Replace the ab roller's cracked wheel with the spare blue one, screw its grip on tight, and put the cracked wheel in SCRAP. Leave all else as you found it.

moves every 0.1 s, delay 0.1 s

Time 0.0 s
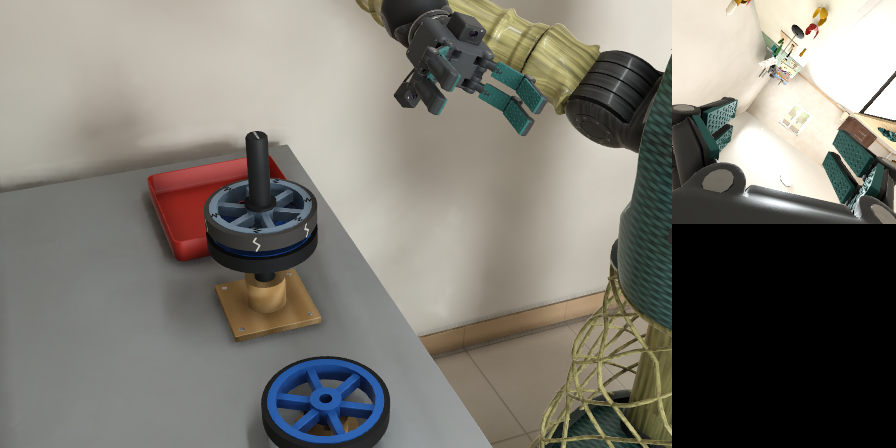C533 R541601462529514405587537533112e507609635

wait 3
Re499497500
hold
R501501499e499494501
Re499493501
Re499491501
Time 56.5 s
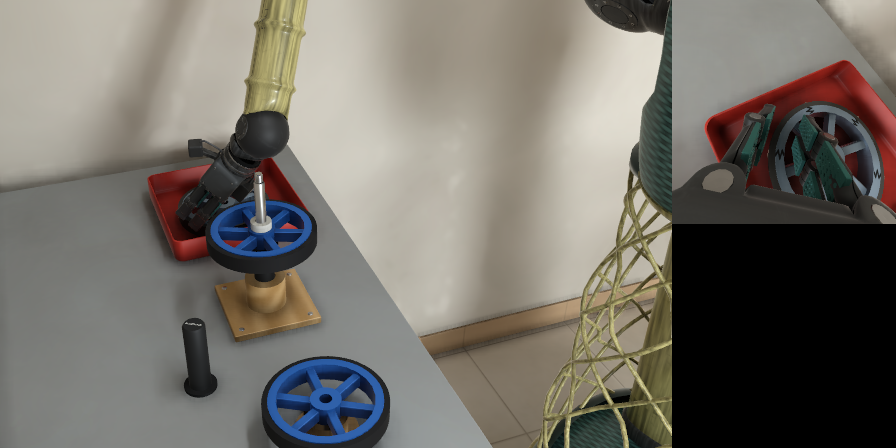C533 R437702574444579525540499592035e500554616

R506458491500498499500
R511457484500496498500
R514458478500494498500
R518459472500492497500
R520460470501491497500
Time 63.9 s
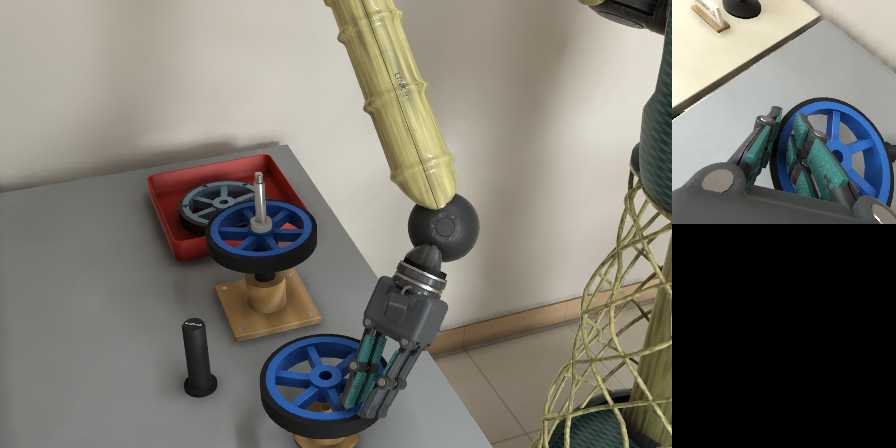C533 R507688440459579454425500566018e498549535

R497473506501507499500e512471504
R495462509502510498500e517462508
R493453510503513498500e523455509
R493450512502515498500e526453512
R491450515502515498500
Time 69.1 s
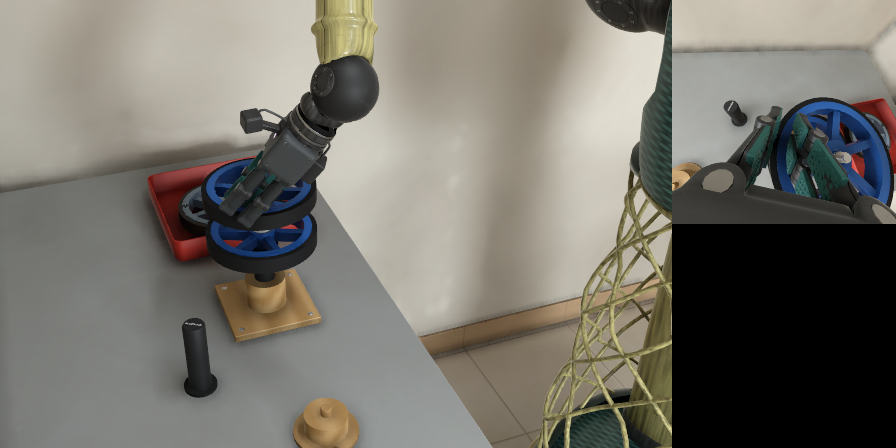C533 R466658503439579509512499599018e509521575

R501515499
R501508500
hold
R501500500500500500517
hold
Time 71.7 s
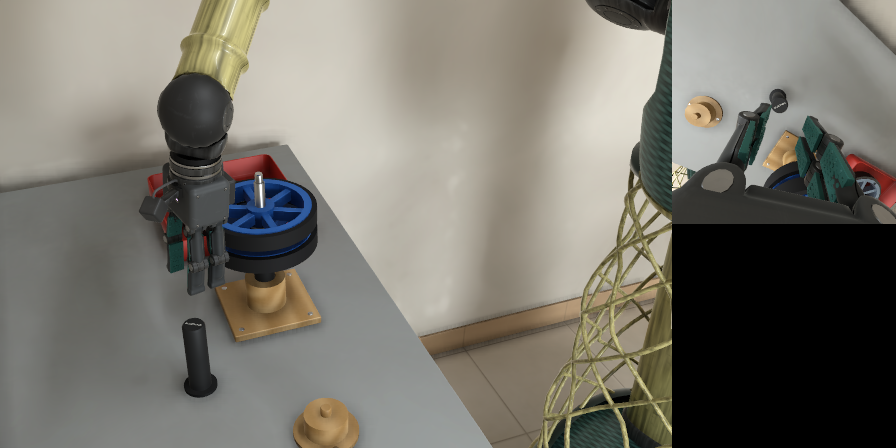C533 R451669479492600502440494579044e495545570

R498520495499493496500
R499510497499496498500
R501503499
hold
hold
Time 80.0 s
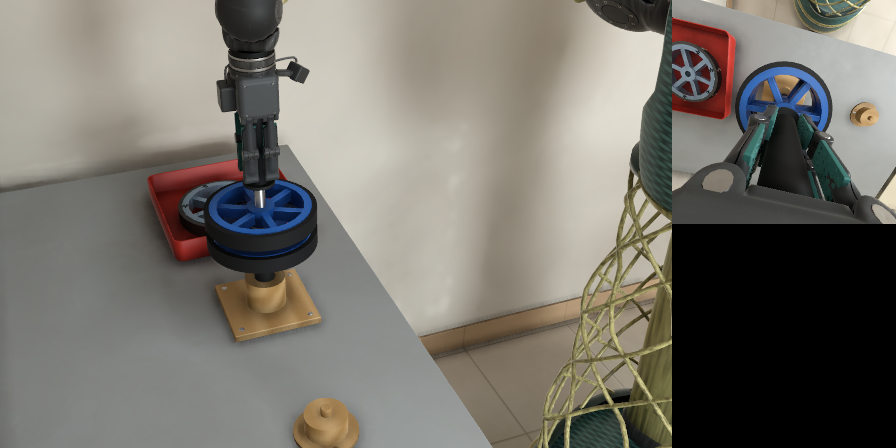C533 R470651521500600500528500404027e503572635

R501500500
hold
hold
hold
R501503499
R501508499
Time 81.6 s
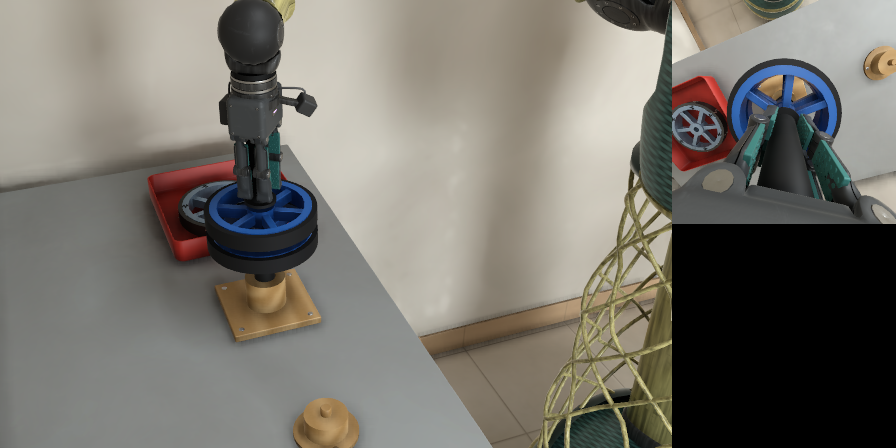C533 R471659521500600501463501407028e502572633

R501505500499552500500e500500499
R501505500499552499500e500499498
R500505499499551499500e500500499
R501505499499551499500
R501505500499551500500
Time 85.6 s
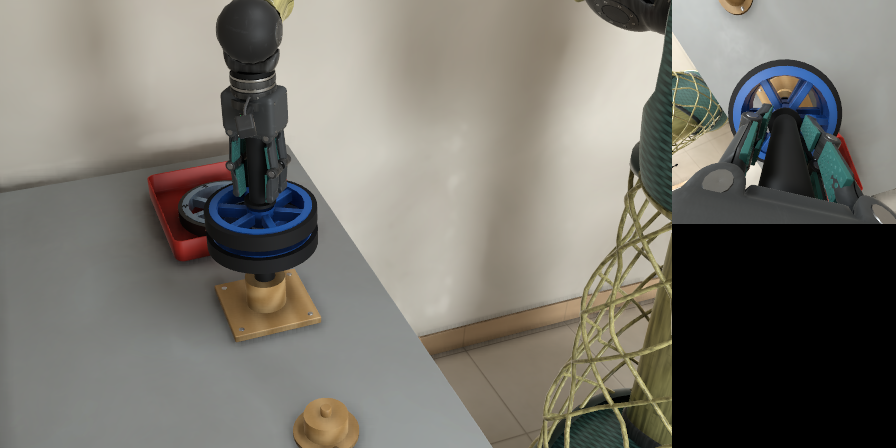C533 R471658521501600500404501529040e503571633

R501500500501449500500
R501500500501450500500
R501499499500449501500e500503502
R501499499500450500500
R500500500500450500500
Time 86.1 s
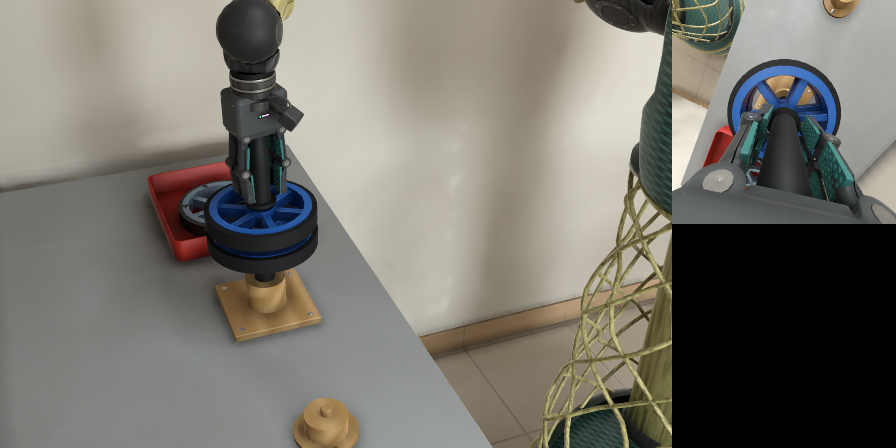C533 R471658521500600501421500439040e503572633

R500500500500449500500e500504502
R501500500500449500500
R501499500500450500500
R501500499500453501500
R501504499500471501500e499505500
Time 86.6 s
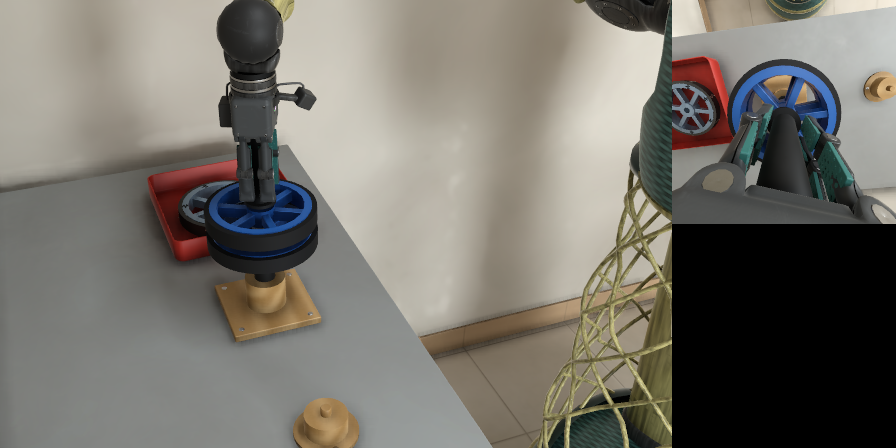C533 R471658521500600501494501400040e502573633

R501507500500493500478
R500506500500519499500
R500506500500540500500
R500506500500550500500
R500506501500552500500e500501500
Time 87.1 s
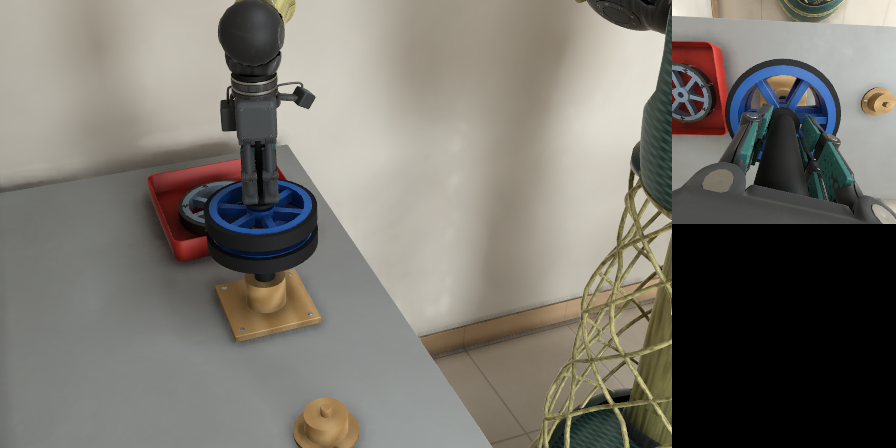C533 R471659521500600500500500400040e502573633

R500506501500551499500e500501501
R500506499498552500500e501503503
R500506499498552500500e501502503
R500506499498552501500e501502503
R500506499498552501500e501503503
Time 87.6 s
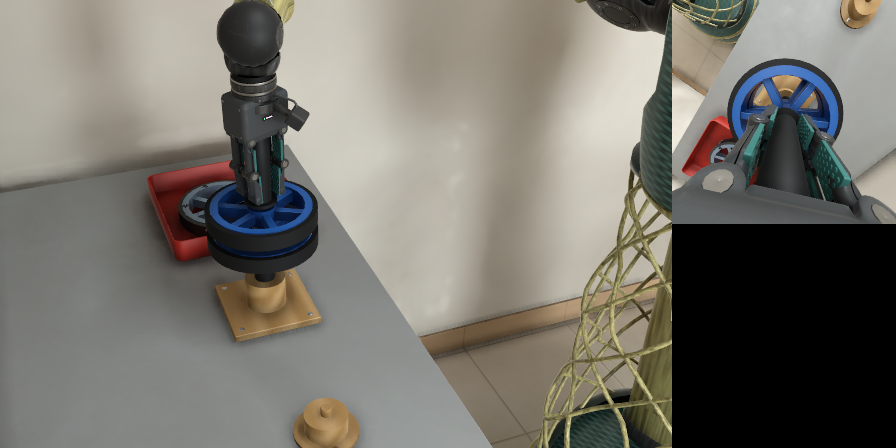C533 R471659521501600502419502441029e502572632

R500506499498552501500
R500506499499552501500
R500506499499552501500e501501502
R500506500499552501500e501503503
R500506500499552501500e501501502
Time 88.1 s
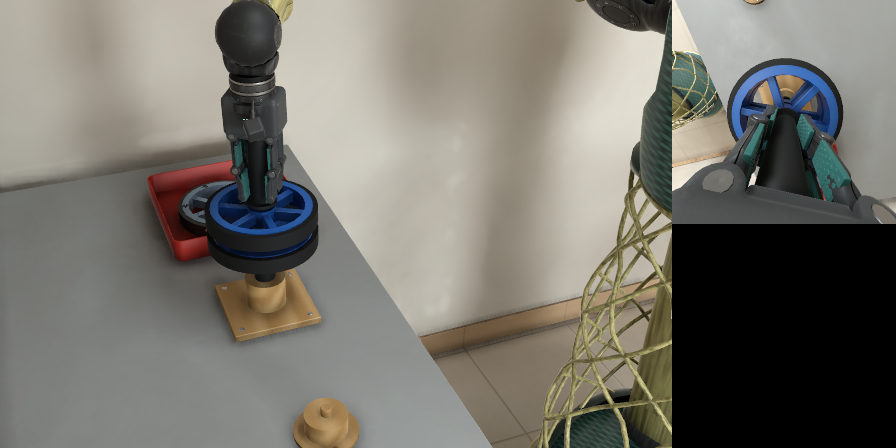C533 R471659521502600501405501531028e502570632

R500506500500552501500e501498502
R500506500500552501500e501500502
R500506500500552501500e500499499
R500506500500552501500e500498499
R500506500500551500500e500497498
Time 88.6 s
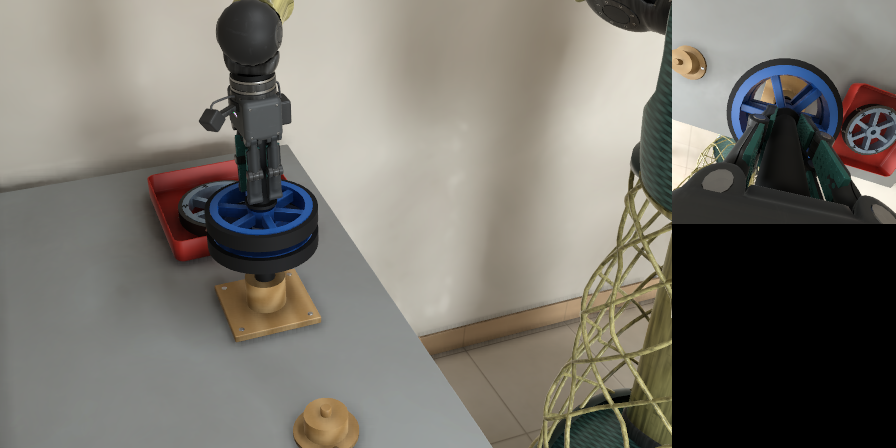C533 R471659521501600499470501595028e503570633

R500506500500552500500e500497498
R501506500501553500500e499497497
R501506500500552500500e499499497
R501505500500548499511e500497498
R501502500500531499500e500497498
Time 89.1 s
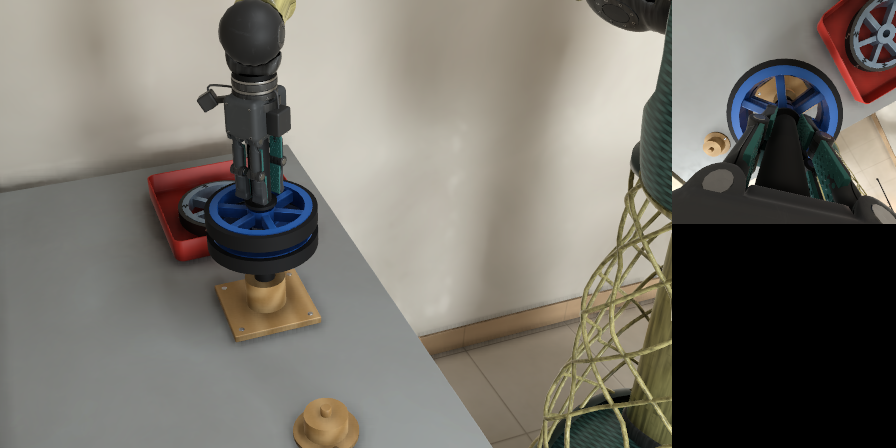C533 R471659521499600499560501580028e503568632

R500498500
R500498500500503500500
hold
hold
hold
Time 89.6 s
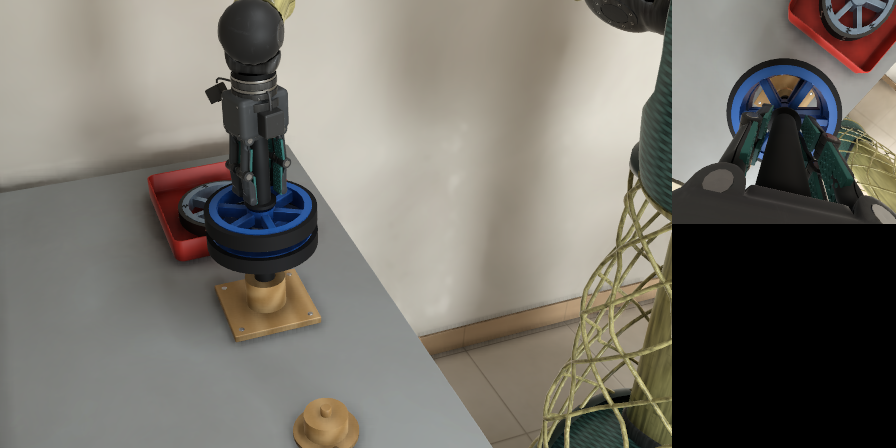C533 R471659521500600499579501561040e503567632

hold
hold
R501499500500479500500
R501499499500458500500e499505500
R501499499500450500500
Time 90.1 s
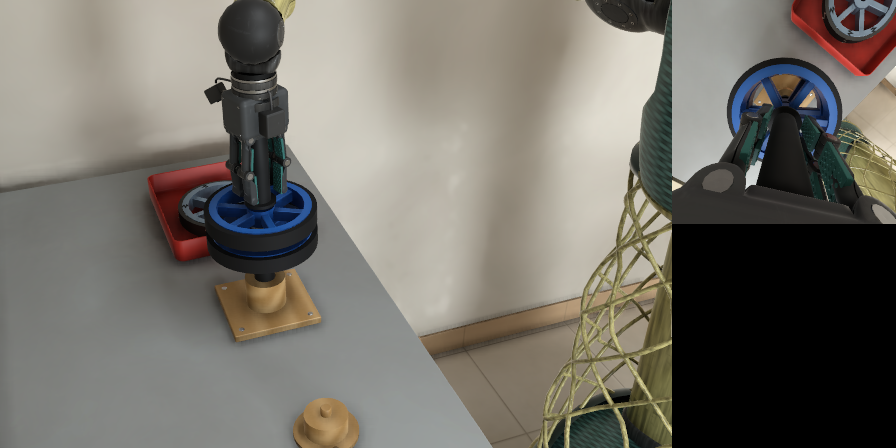C533 R471659521500600499571501570040e503567632

R500500500500450500500
R500500500500449501500e500502501
R501500500500449501500e499505500
R501499500501450500500
R500499500501450500500e499504500
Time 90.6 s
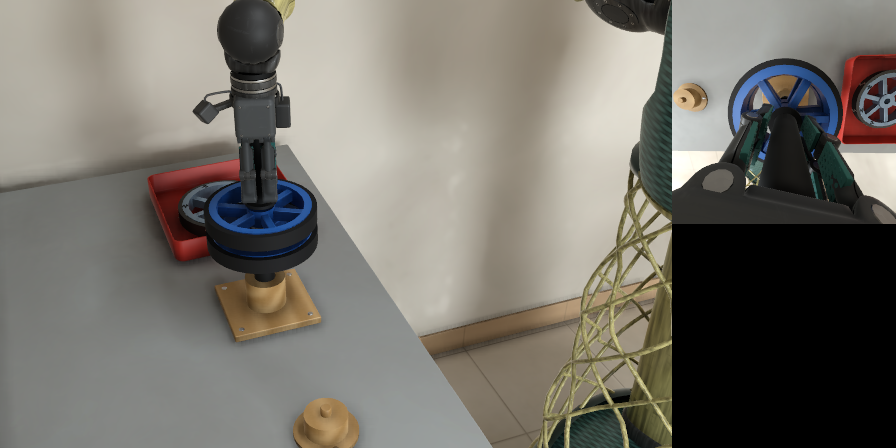C533 R471659521500600499485501599040e503569633

R501500499500450500500
R501500500500450500500
R501499500500449501500
R501499499500450501500e499504500
R501500499500449500500
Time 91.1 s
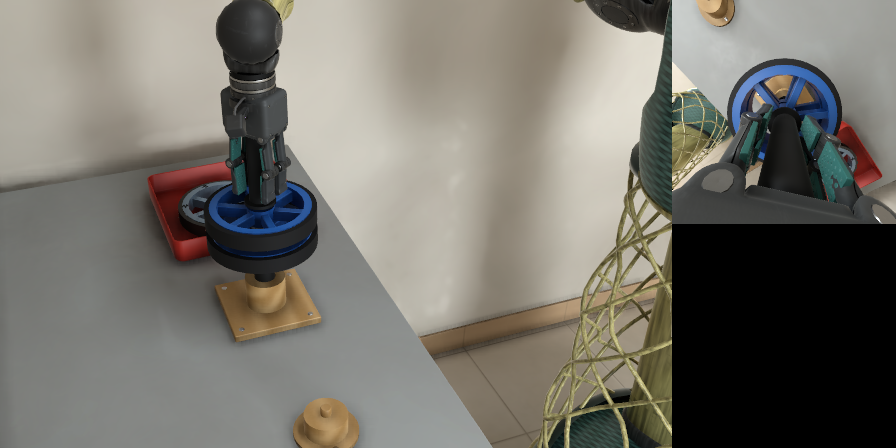C533 R471659521501600500411500546040e503570633

R500500500500450500500
R500500500500449500500e500503501
R501499500500449500500
R501499499500450501500
R500499499500450501500e499503499
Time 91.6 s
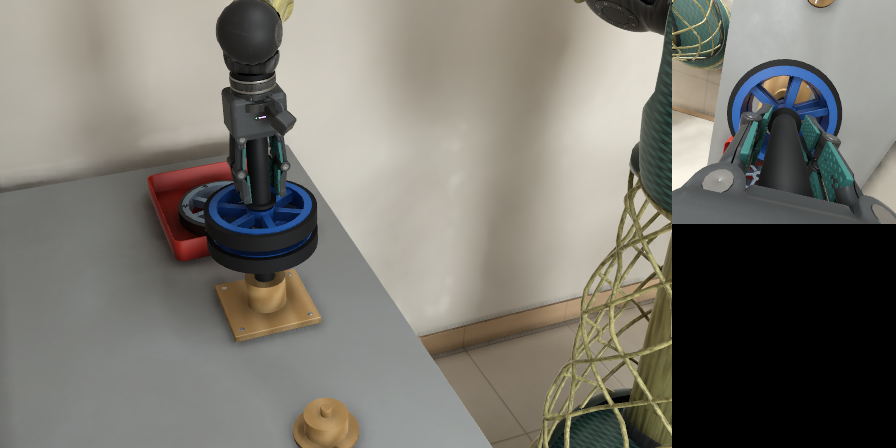C533 R471659521501600500411501455040e503572633

R500500499500450500500
R501500500500450500500
R501500500500449500500e500503501
R501499500500449501500
R501500500500452501500
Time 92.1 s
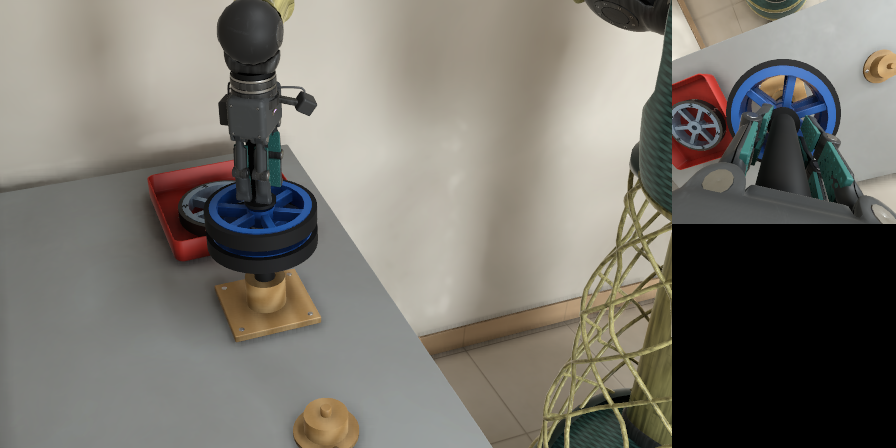C533 R471659521500600500483500401040e502573633

R501503500500470500500
R500507499500493500478
R500505499500520500500e498503497
R501505500500540500500e499502499
R500505500500549499500e499500498
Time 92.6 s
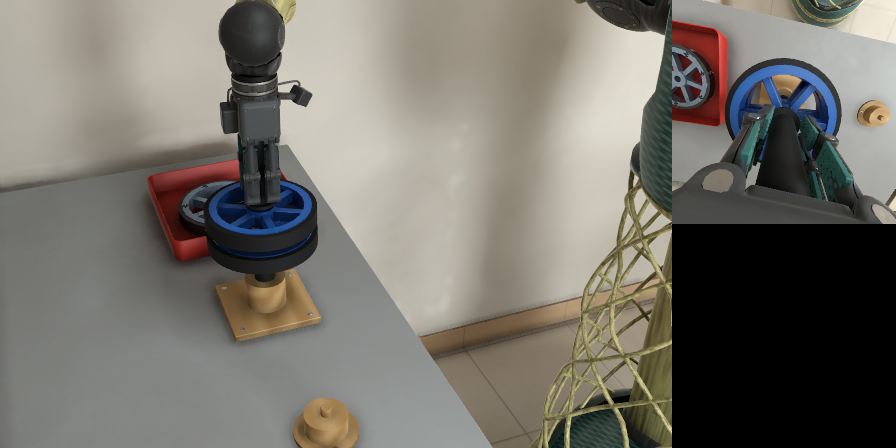C533 R471659521499600500524500403036e502574633

R500505500499552499500
R501505500499552500500
R501505500499552500500e500501500
R500505499499552500500e500502501
R500505499499552500500e500501500
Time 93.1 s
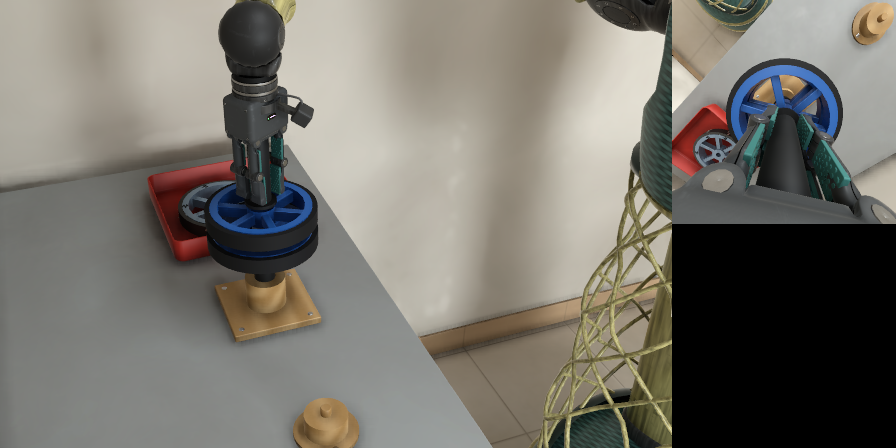C533 R471659521500600501439501421028e502572633

R500505500499552500500e501500502
R501505500499552500500e501500502
R501505500499551500500e501500502
R500505499499551500500e500500500
R500505499499552500500e500500500
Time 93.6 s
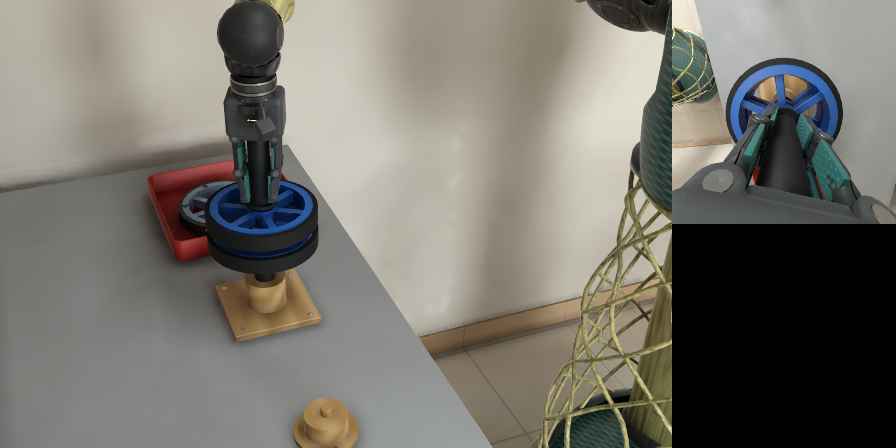C533 R471659521500600501401500513027e502571632

R501505499499553500500e501499502
R501505500499552500500e501500502
R501505500499552500500e501501502
R501505500499552500500e501501502
R501505499499552500500
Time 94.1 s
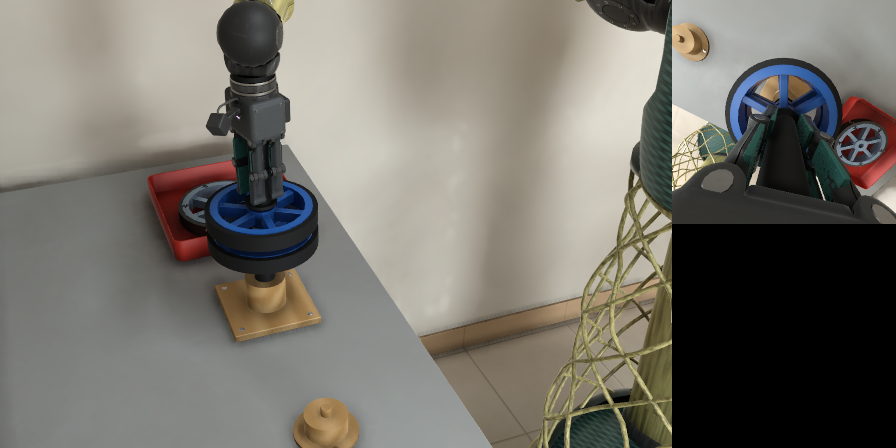C533 R471660521500600500452500588027e502570632

R500505499499552500500
R500505499499552500500e500500500
R501505499499552500500e500502501
R501505500499551500500e500501500
R501504500499548500512e500500499
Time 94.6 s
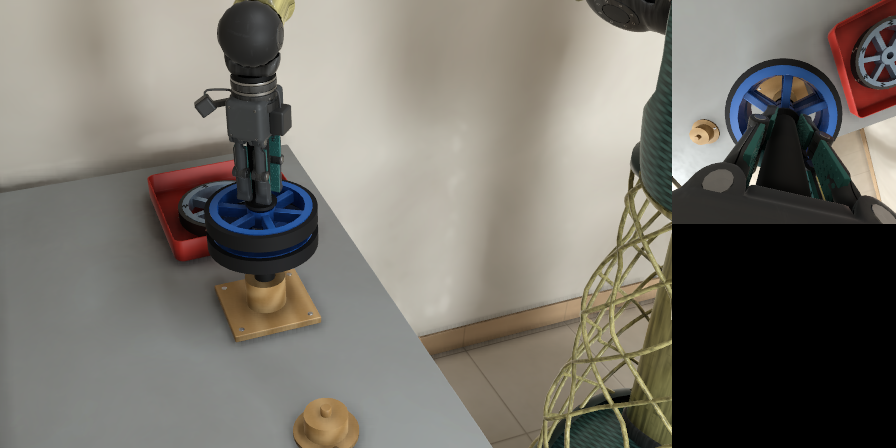C533 R471660521500600500544500590027e503568632

R501501499499531500500
R500497499499512500500
R500497500
hold
hold
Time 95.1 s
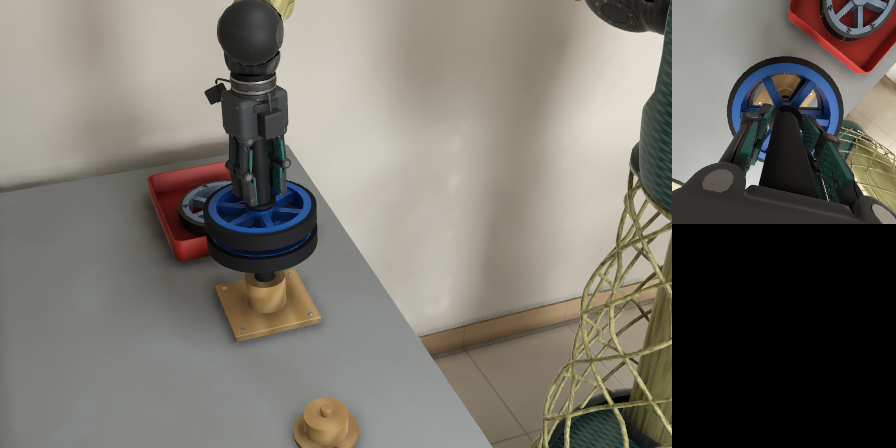C533 R470659521500600499579500562040e503568632

hold
hold
hold
hold
R501499499501479500500
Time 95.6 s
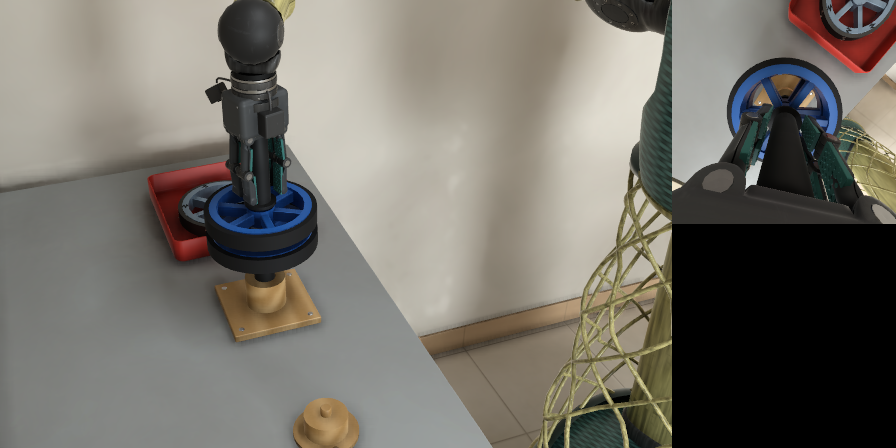C533 R471659521500600499579501561040e503568632

R501499499501458500500e499502500
R500500499500451500500
R500500500500450500500
R501500500500450501500e500504502
R501499500500450501500
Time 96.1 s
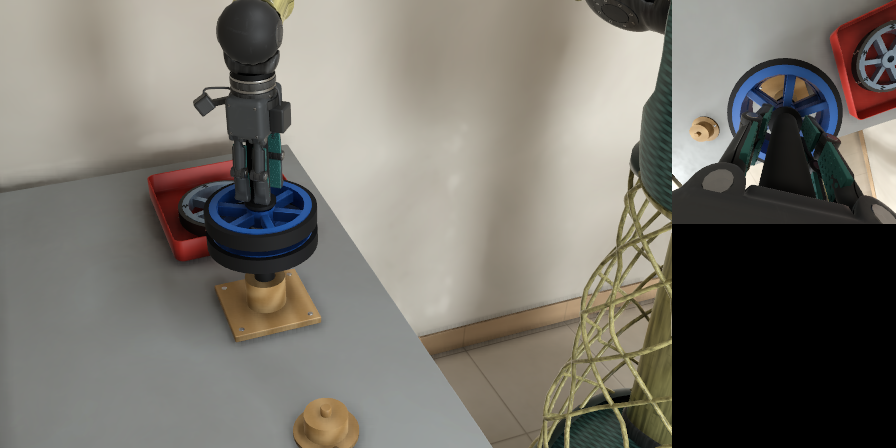C533 R470659521500600500532500595040e503568632

R501500500500449500500e500505502
R500500500500449500500
R501500499500449500500
R501499499500449500500e499503500
R501499499500450501500
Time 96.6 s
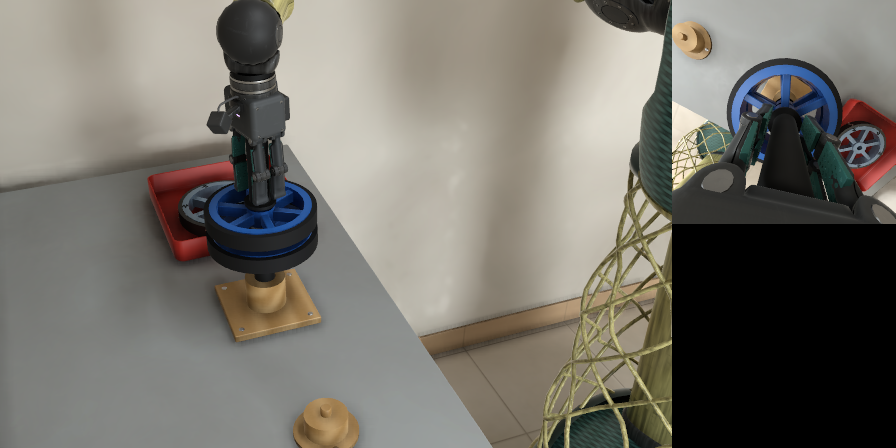C533 R471659521501600499435501576040e503570633

R500500500500450501500
R500500500501449500500e499503500
R501499500501450500500
R501499500500449500500
R501499499500449501500
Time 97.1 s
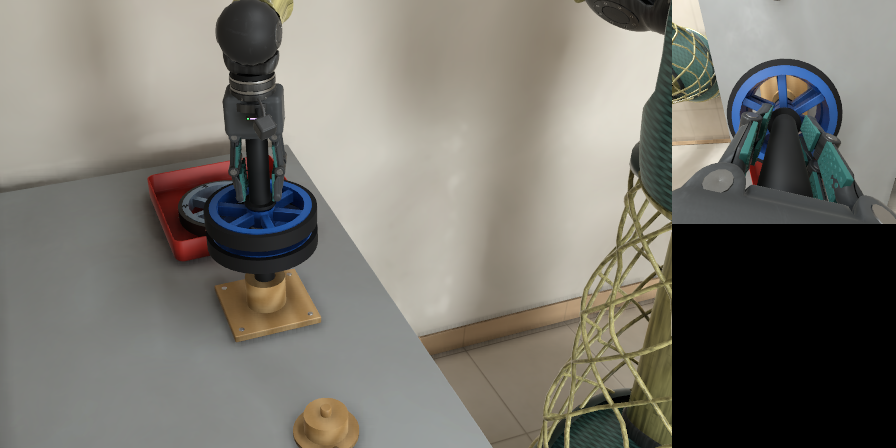C533 R471659521501600500400501492040e502572633

R501500499500449501500e500503502
R501500499500450500500
R500500500500450500500
R500499500500449500500e500503501
R501499500500450500500
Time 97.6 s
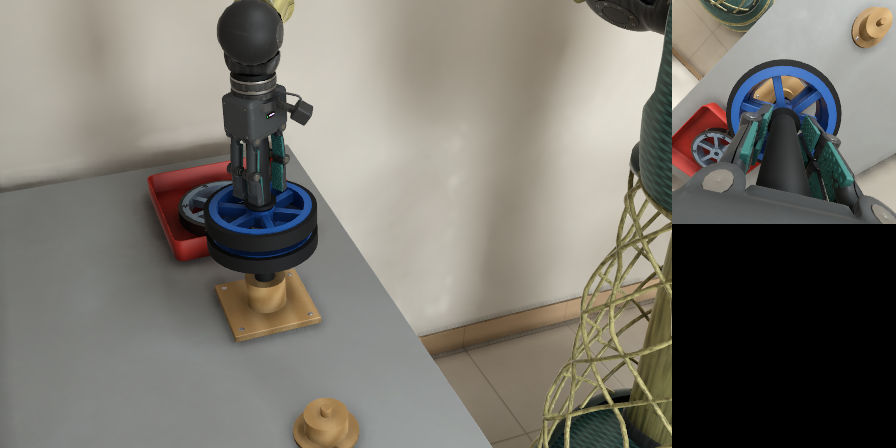C533 R470659521500600500449500414040e502573633

R501500500500450500500
R501500499500453501500e500502501
R501504499500470501500
R501507500500492500478
R500506500500519500500
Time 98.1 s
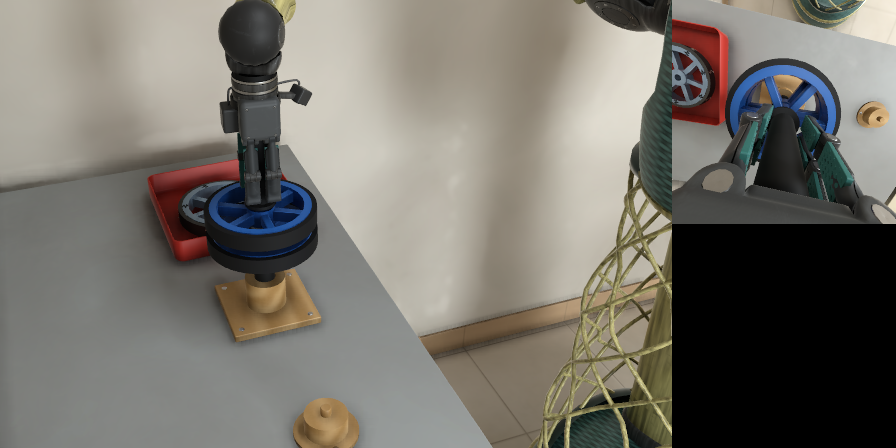C533 R471659521499600500527500404040e502574634

R500506500500540500500e499501499
R501506499499549499500e500502501
R500506499498552499500e501502503
R500506499498552499500e501502503
R500506499498552500500e501501503
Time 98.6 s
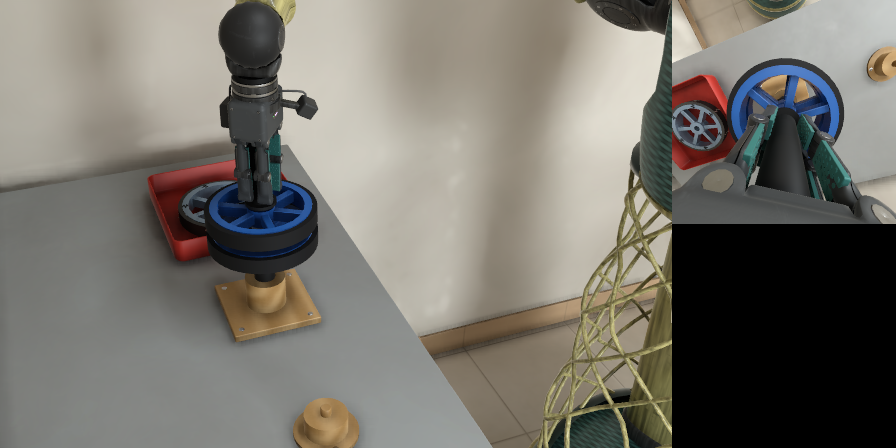C533 R471660521500600502464502407029e502573632

R500505499498553500500e501502503
R500505499498553500500e501503503
R500505499498552501500e501503503
R501505499498551501500e501503502
R500505499498552501500
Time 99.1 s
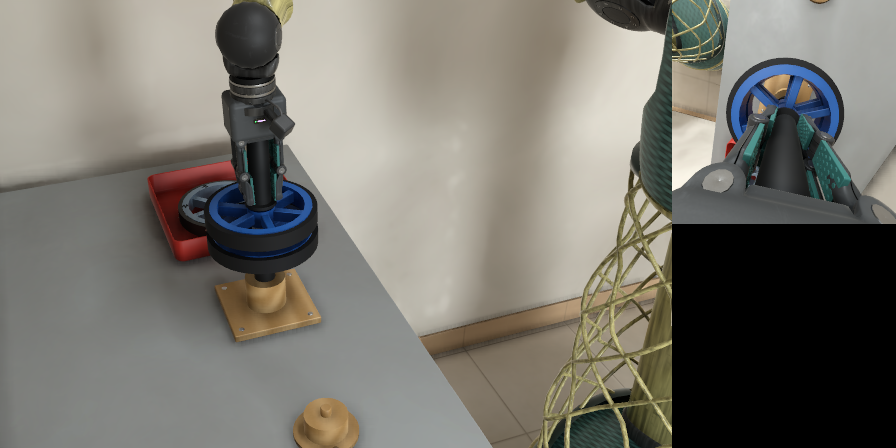C533 R471660521501600502403502475028e502572632

R500505499499552501500
R500505499499552501500e501500502
R500505500499552501500e501503503
R500505500499552501500e501502503
R500505500500551501500e501499502
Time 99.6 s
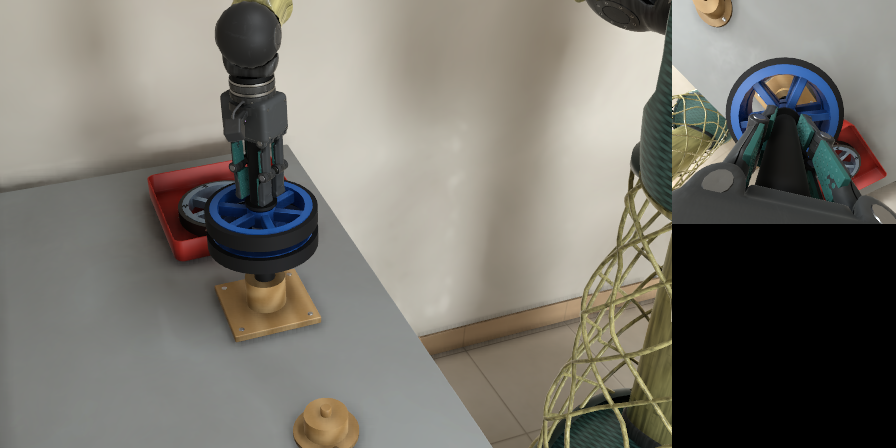C533 R471660521502600500424501564028e502571632

R501505499500551501500e500499499
R501505499500552501500e500499500
R500505500500553501500e500498499
R500506500500552500500e500498499
R500505500500552500500e500498499
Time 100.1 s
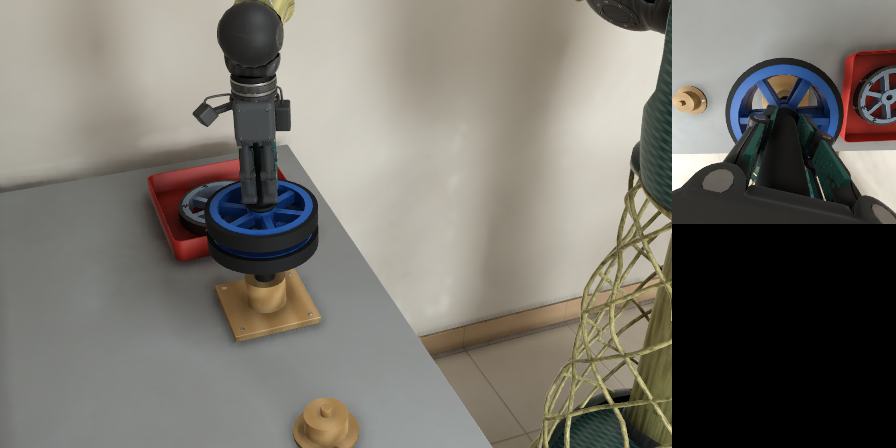C533 R471660521500600499507501600028e503570632

R501505500500552500500e500498499
R501505500500548500511e500497498
R501501500500531500500e500498498
R500498500
R500497500
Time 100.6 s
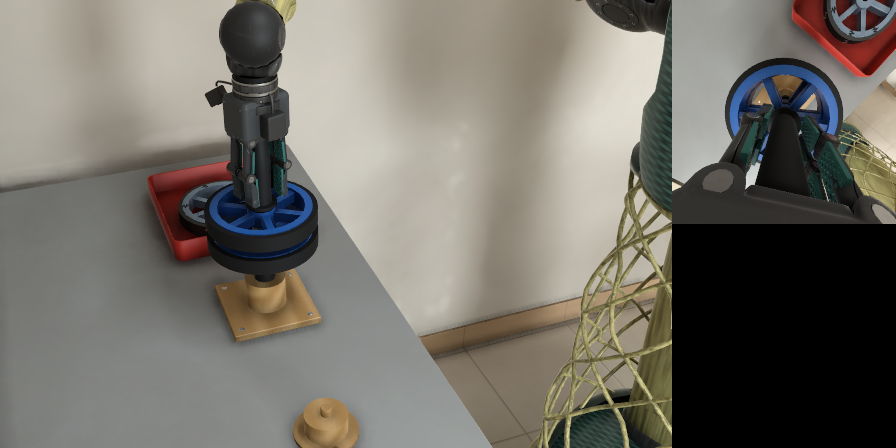C533 R471660521500600500578501563040e503568632

R500498500500501500500
hold
hold
hold
R501499500500479500500
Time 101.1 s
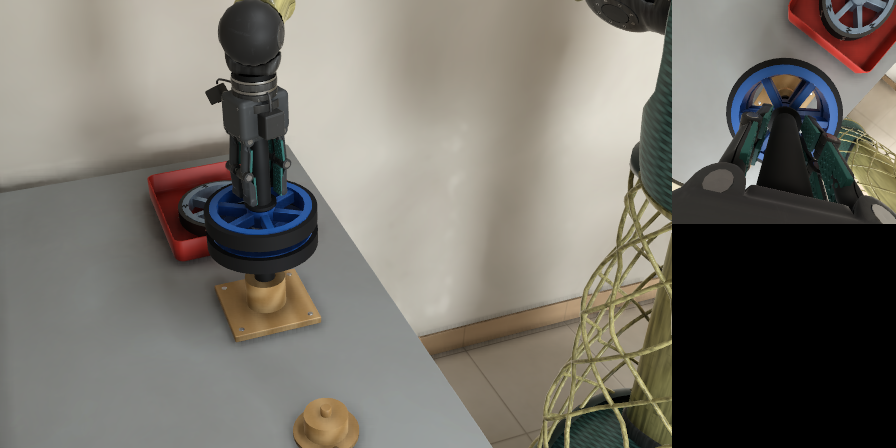C533 R471659521500600500579501561040e503568632

R501499500500458500500e500503501
R501499499500450500500
R501500499500449500500e499505501
R501500500500449500500
R501500500500449501500
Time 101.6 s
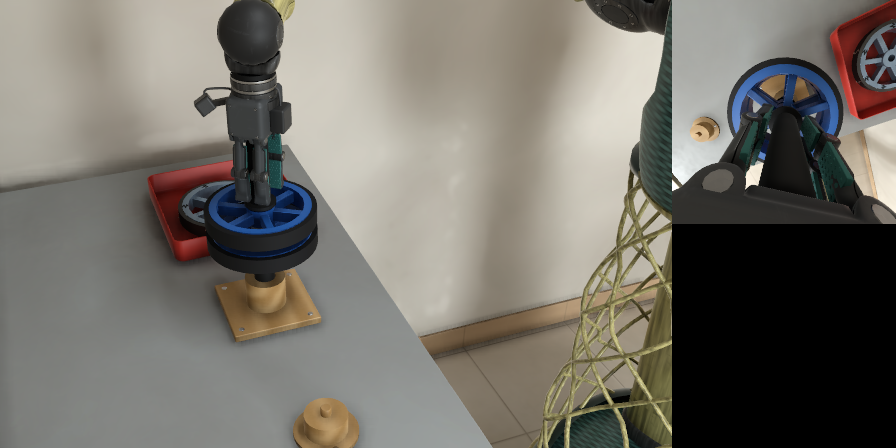C533 R471659521500600499523501597040e503569633

R500499500500450501500e500503501
R500499499501450500500
R500500499501449500500e499504501
R501500499500449500500
R501500500500449500500
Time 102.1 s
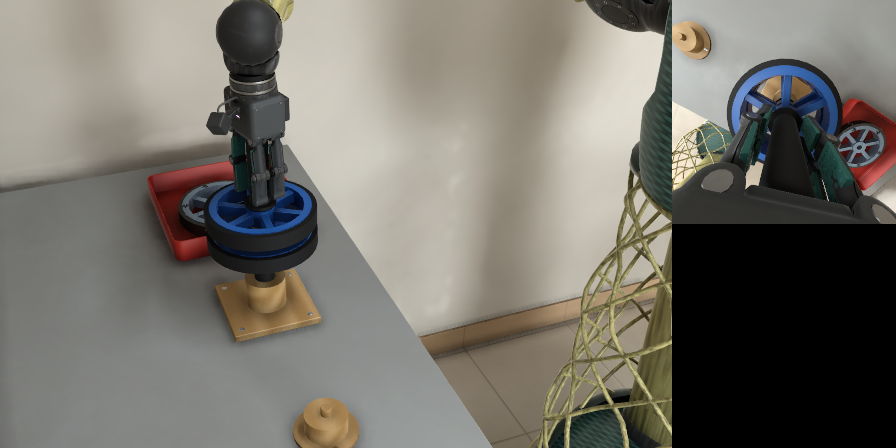C533 R470659521501600500435500576040e502571633

R501499500500449501500
R501499500500450501500e500504501
R501500500500450500500
R500500500500450500500
R500499499500449500500e499503500
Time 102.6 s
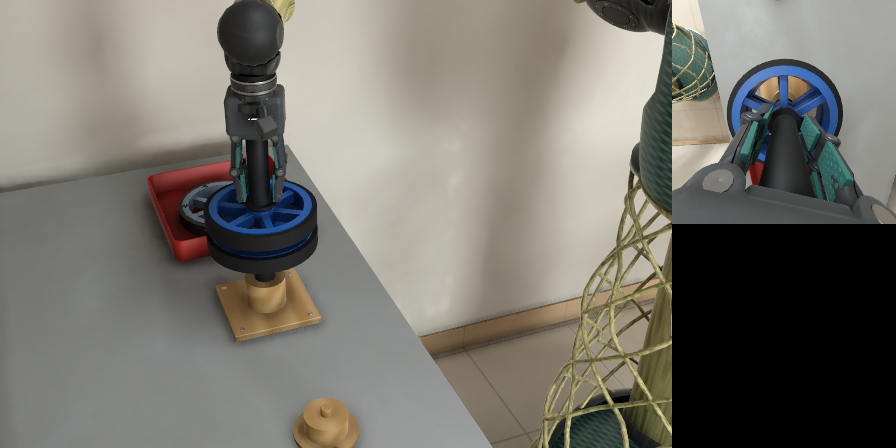C533 R471659521501600500400501492040e502572633

R501499499500449500500
R501500500500449500500
R501500500500450501500
R501500499500450501500e500504502
R501499499500450500500
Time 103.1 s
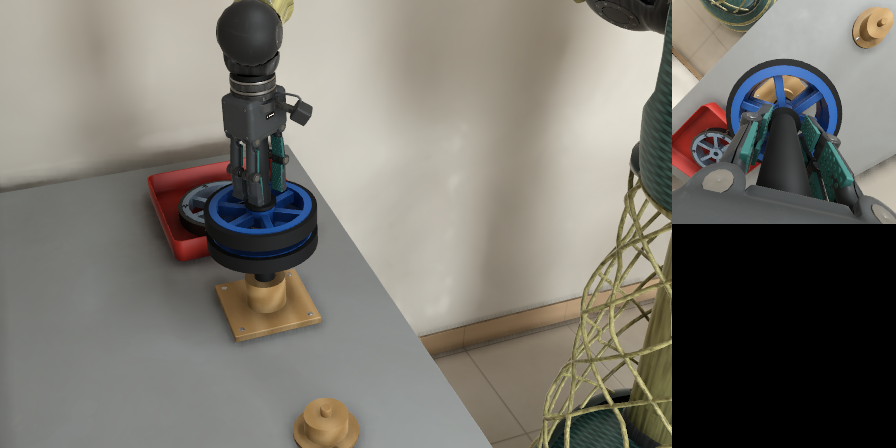C533 R471659521500600500449500414040e502573633

R500499500500450500500
R500500500500453500500
R501504500500470500500
R501507499500492500478
R501506499500519500500e499504500
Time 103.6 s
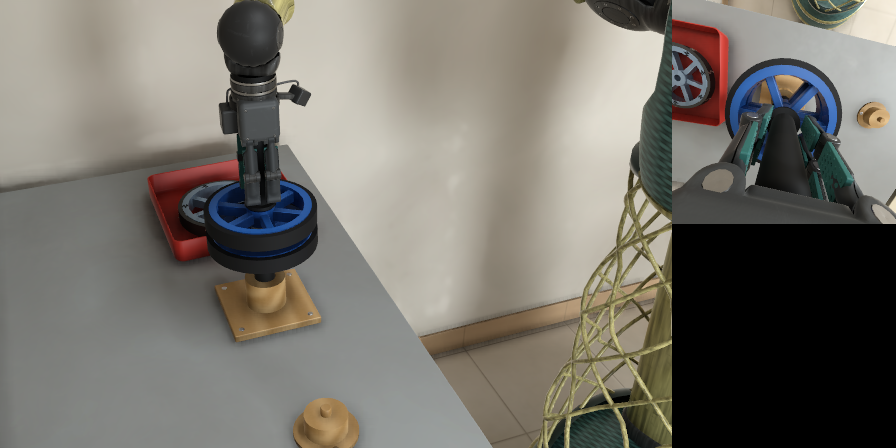C533 R471660521500600500527500404040e502574633

R500505500500540500500e499504499
R500505500500550500500e500501501
R500505499499552500500
R501505500499552500500
R501505500499552500500
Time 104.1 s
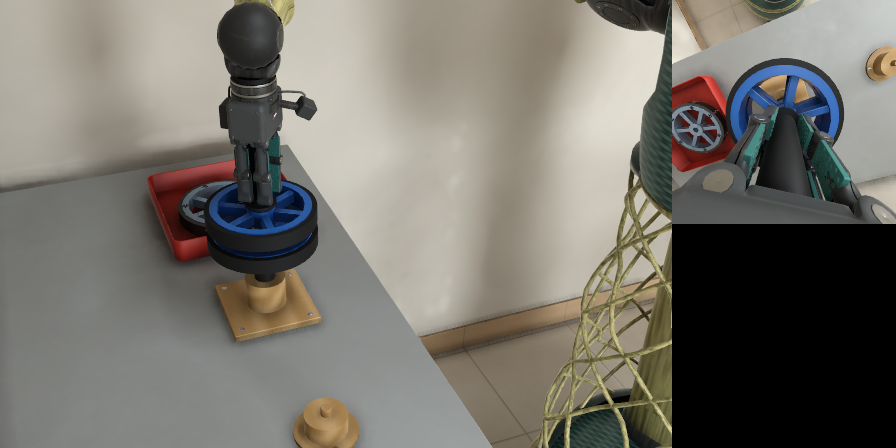C533 R471660521500600501472501404027e502573633

R500505499499552500500e500503501
R500505499499552500500
R501505499499552500500
R501505499499552501500
R501505499499552500500e500502500
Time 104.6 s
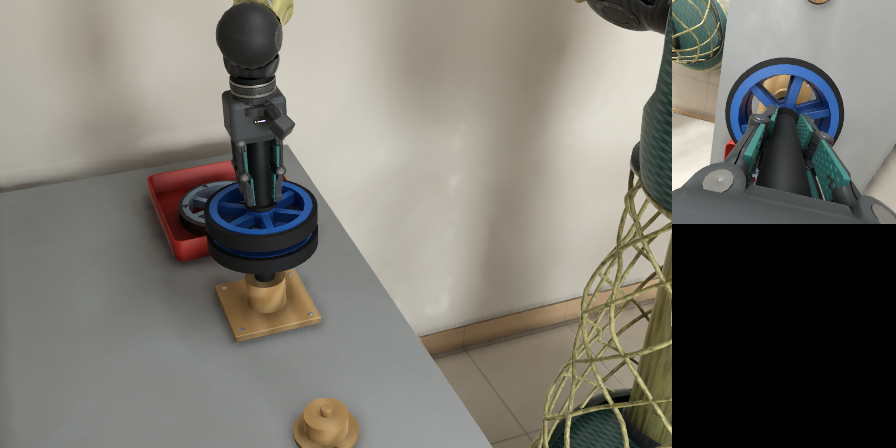C533 R471660521501600501403501476027e502572632

R500505500499551500500e501503503
R500505500499551500500e501501502
R501505499500552500500
R501505499500552500500e500500500
R501505500499552500500e501502503
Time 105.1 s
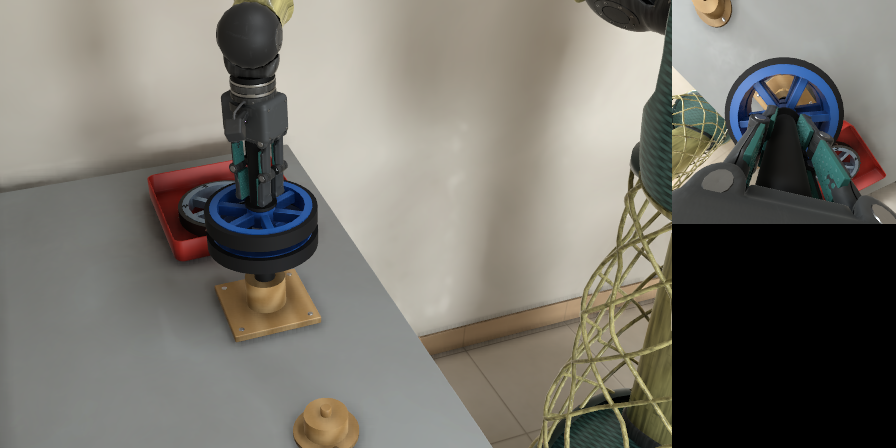C533 R471660521501600500423500564027e502571632

R500505500499552500500e500501500
R500505500500552500500e500498500
R500505499500552500500e500499500
R501505499500552500500e500499500
R501505500499552500500e500499499
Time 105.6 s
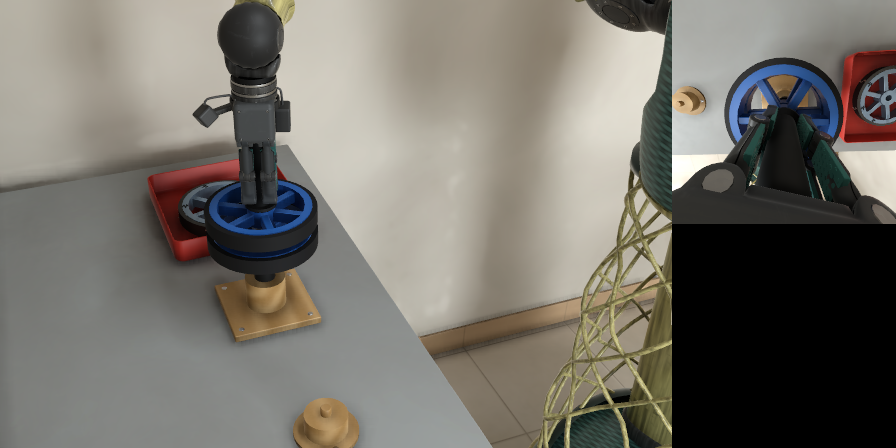C533 R471660521500600500507500600027e502570632

R501505500499552500500e500499499
R500505500499548499513e500499499
R500501500499531499500e501499501
R500497499
hold
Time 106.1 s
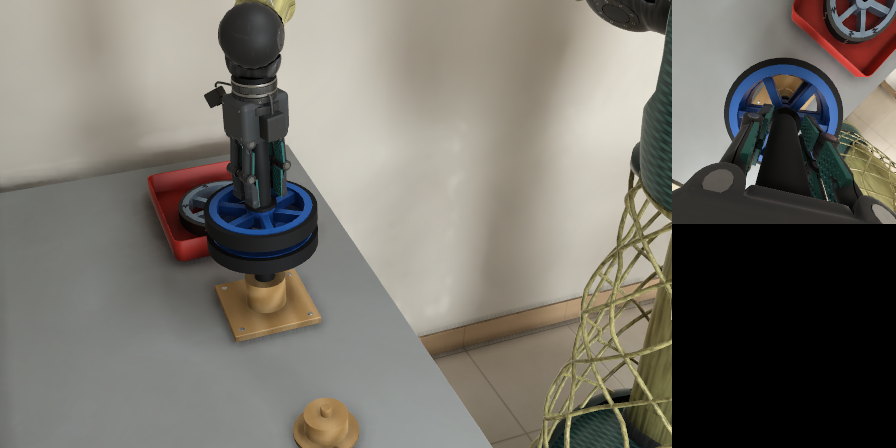C533 R471660521500600500578500563040e503568632

hold
hold
hold
R500499500500480500500
R500499500500458501500e500504502
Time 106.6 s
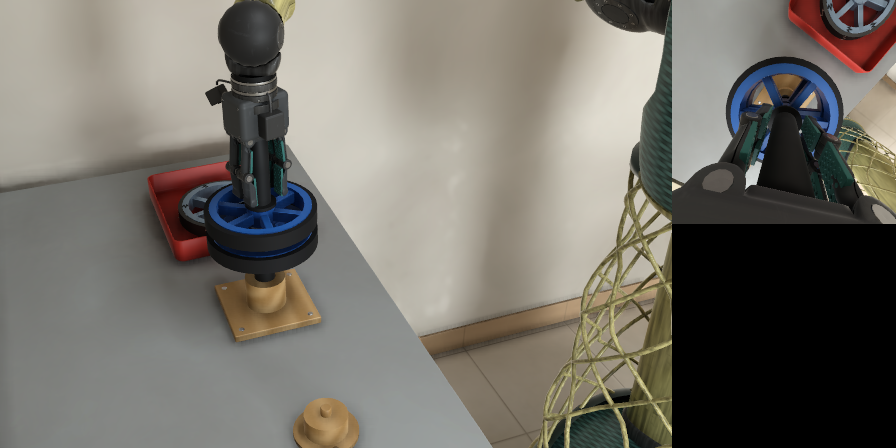C533 R471660521500600499579500561040e503568632

R501499500500450501500
R501500500501450500500e499504500
R501500499501449500500
R501500499500449500500
R500499499500449500500e499505501
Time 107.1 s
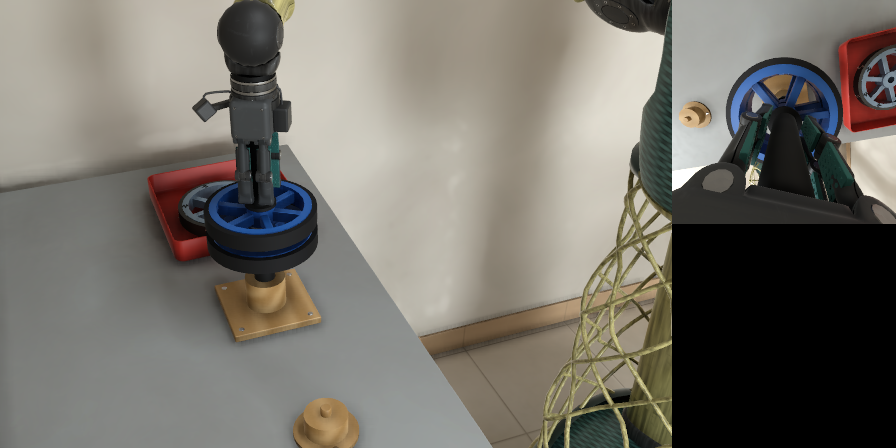C533 R471659521500600500514500599040e503570633

R500499500500450501500
R501500500500449501500
R501500500500449500500
R501500499500449500500e499503499
R501500499500450500500
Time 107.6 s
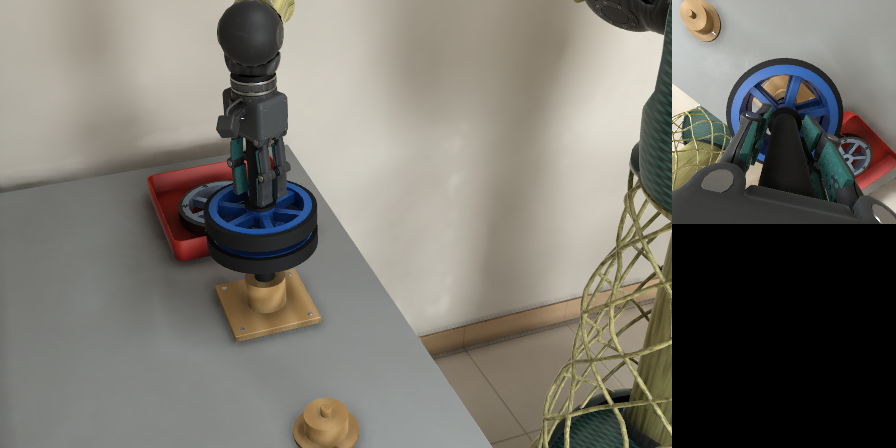C533 R471659521500600500428501569040e503571633

R501500500500450500500
R500499500500449501500e500502501
R500499500500450501500
R501499500500450500500
R501500499501450500500e499503500
